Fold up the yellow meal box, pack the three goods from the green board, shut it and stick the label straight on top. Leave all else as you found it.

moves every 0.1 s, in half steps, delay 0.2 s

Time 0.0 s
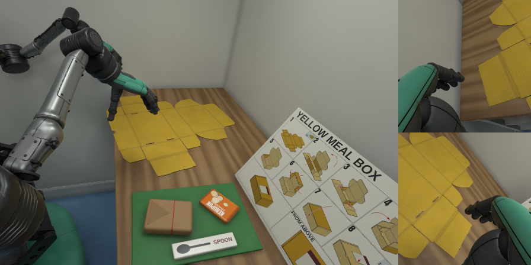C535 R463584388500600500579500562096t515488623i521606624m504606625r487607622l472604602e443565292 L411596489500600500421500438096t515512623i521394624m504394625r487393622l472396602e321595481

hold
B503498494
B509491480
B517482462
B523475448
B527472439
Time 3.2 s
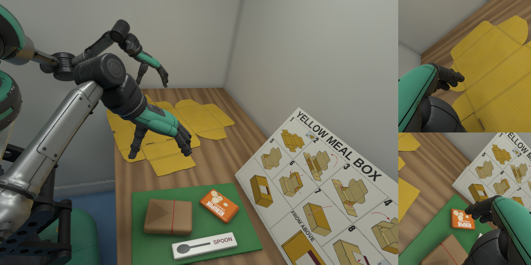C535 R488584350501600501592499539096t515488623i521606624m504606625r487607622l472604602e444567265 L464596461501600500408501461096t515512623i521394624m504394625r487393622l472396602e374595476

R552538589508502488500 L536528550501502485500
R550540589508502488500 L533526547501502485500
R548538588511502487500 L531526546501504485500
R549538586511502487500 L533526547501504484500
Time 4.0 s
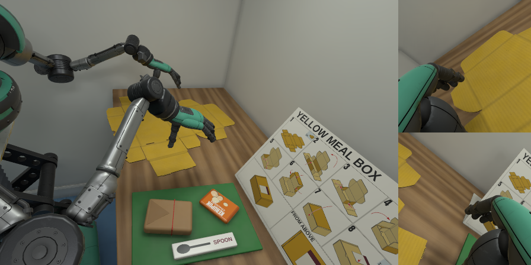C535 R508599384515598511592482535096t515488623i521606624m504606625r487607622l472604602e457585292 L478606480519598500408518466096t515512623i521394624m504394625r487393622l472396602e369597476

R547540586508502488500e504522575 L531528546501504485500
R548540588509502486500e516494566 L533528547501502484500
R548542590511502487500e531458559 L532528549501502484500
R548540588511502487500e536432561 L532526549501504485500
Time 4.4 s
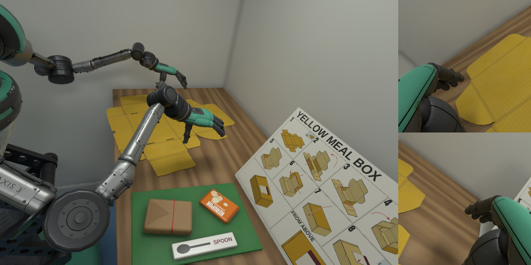C535 R520609405523596517590472533096t515488623i521606624m504606625r487607622l472604602e460590312 L486613491529596500409528469096t515512623i521394624m504394625r487393622l472396602e370599475

R549540586511502487500e533426572 L531526546501504485500
R550540584511502487500e521434587 L531528546501502484500
R548536577508502488500e506450595 L529528546503502486500
R532518549e497470566 L519514530
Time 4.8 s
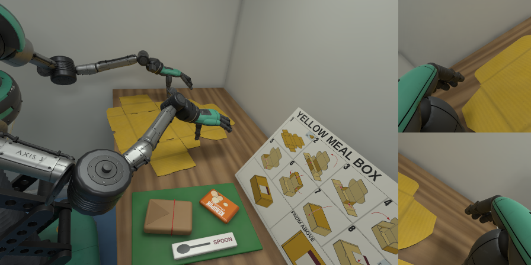C535 R529616421530593522588464530096t515488623i521606624m504606625r487607622l472604602e465579322 L493618500538593499411536472096t515512623i521394624m504394625r487393622l472396602e373598474

R513504519503500497500e497488527 L507504511501500496500
hold
hold
hold
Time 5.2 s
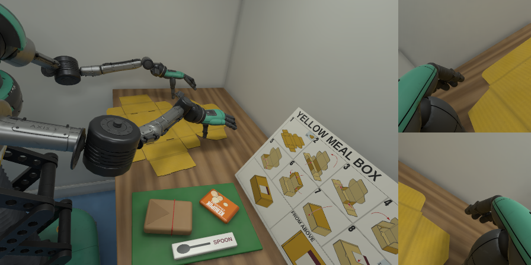C535 R537621432535590525587458527096t515488623i521606624m504606625r487607622l472604602e466572336 L498622506544590499413542473096t515512623i521394624m504394625r487393622l472396602e376598473

hold
hold
L501500498
hold
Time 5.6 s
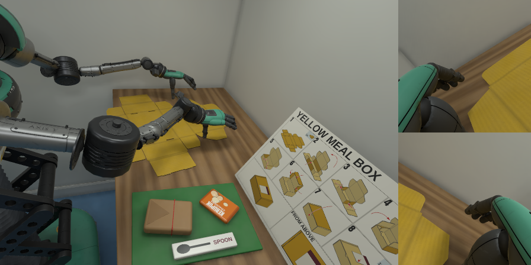C535 R537621432535590526587458527096t515488623i521606624m504606625r487607622l472604602e466572336 L497622506544590500414542473096t515512623i521394624m504394625r487393622l472396602e376598473

hold
L500498500
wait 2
R497500503503502503500
R493502508509502510500
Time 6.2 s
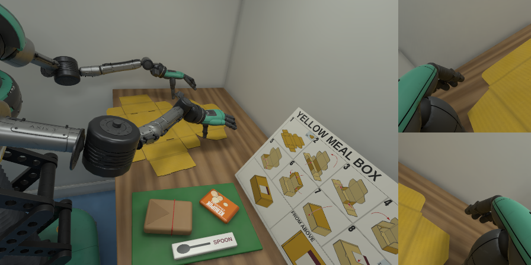C535 R537621432535590526587458527096t515488623i521606624m504606625r487607622l472604602e466572336 L498622506544590500414542473096t515512623i521394624m504394625r487393622l472396602e376598473

R487502514518504517500
R483502520524506523500e500500500
R476500526531508532500e499498504
R472498533538510538500e499500504
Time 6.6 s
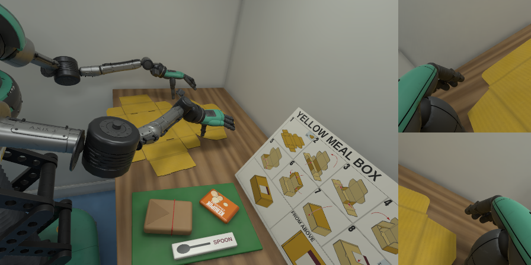C535 R534622435526590535592465520096t515488623i521606624m504606625r487607622l472604602e465573336 L498622506544590500414542473096t515512623i521394624m504394625r487393622l472396602e376598473

R468492540545512547500e498502506
R464488545550516553500e498504506
R462476549556518559500e498504506
R464468551562522567500e496504505
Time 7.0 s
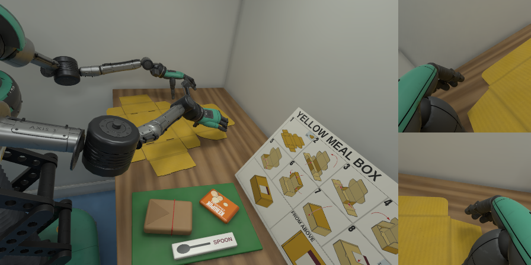C535 R526620444503579562600493504096t515488623i521606624m504606625r487607622l472604602e465573337 L498622506544590500414542473096t515512623i521394624m504394625r487393622l472396602e376598473

R468454550566524573500e496504507
R473442550571528579500e496506507
R482430547573530584500e496506507
R493422540575532591500e496506507
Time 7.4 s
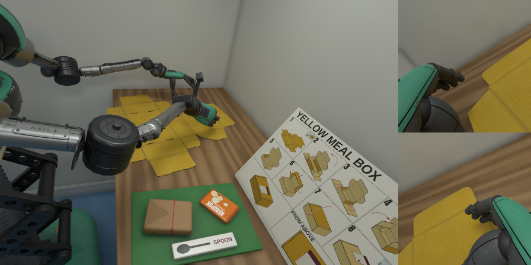C535 R520612455486544589593537496096t515488623i521606624m504606625r487607622l472604602e464574338 L498621506544590500414542473096t515512623i521394624m504394625r487393622l472396602e376598473

R507416530577534596500e496506507
R521414518579536603500e496506507
R536416506581536605500e495508509
R546424495581536610500e495508509
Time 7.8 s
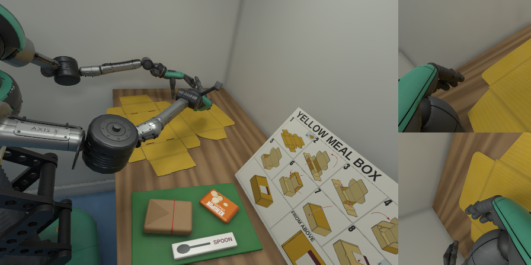C535 R520593463501483598550585514096t515488623i521606624m504606625r487607622l472604602e463575340 L498622506544590500414542473096t515512623i521394624m504394625r487393622l472396602e376598473

R556438483580536612500e493508508
R564452473582534612500e493510508
R567470464582534612500e493510508
R567490457580532614500e494510506
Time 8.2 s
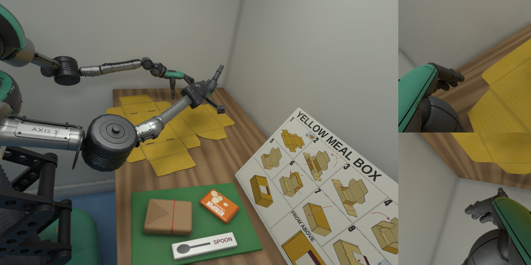C535 R535575459561453563484571569096t515488623i521606624m504606625r487607622l472604602e462577343 L498621506544590500414542473096t515512623i521394624m504394625r487393622l472396602e376598473

R563506456579532611500e494508506
R555522457577530608500e493510508
R544534462576530606500
R533546465571530602500
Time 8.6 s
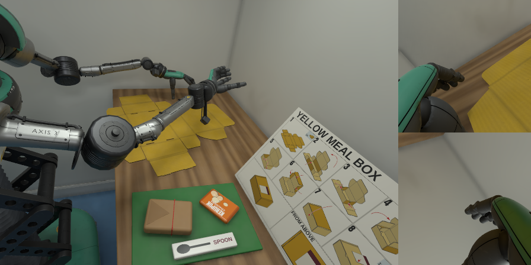C535 R550578449596494527473498596096t515488623i521606624m504606625r487607622l472604602e461578344 L498622506544590500414542473096t515512623i521394624m504394625r487393622l472396602e376598473

R523552470569528597500
R512554477564526591500
R503552484560526586500e496504505
R496548488553524579500e499500502
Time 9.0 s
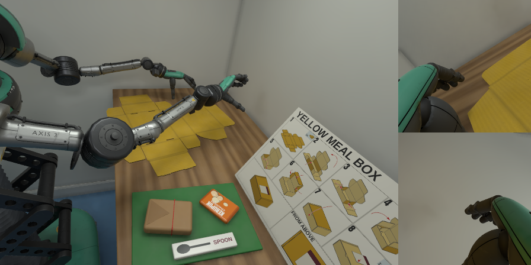C535 R555591442584551520515444582096t515488623i521606624m504606625r487607622l472604602e459580346 L498622506544590500414542473096t515512623i521394624m504394625r487393622l472396602e376598473

R492546491549522574500e497502503
R487540496543520567500e496504505
R484534499537518559500e497504503
R484528503530514548500e497504503
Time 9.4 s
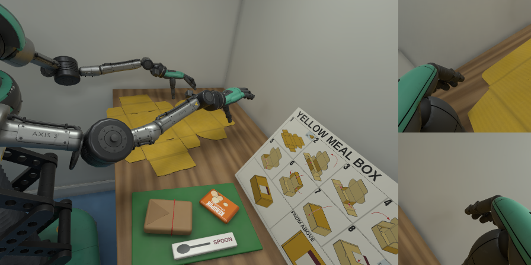C535 R552601441555577531555438556096t515488623i521606624m504606625r487607622l472604602e459580346 L498621506544590500414542473096t515512623i521394624m504394625r487393622l472396602e376598473

R486522504524512540500e499502504
R487516502519510532500e499502502
R491508501513508523500
R494504500508504513500
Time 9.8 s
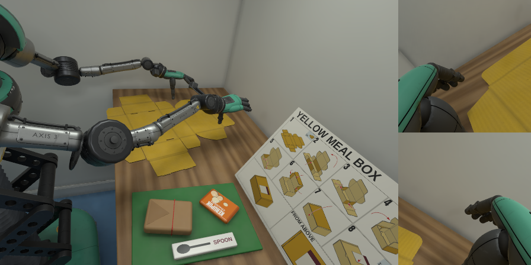C535 R548608442530584546580452535096t515488623i521606624m504606625r487607622l472604602e458581347 L498622506544590500414542473096t515512623i521394624m504394625r487393622l472396602e376598473

hold
R500500500501500503500
hold
hold
